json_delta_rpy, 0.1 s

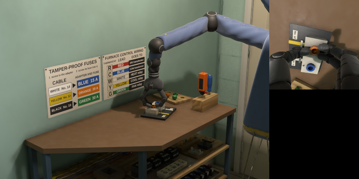R 732 150 54, 0 0 -100, 89 45 1, 20, tips 0 -22 158, 15 20 161, -15 21 161. Camera -669 1781 808, 66 -69 -29, -73 -69 -1

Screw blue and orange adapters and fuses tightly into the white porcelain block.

{"arm": {"position": {"x": 1.4, "y": 0.1, "z": 0.8}, "grip": 0.04}}
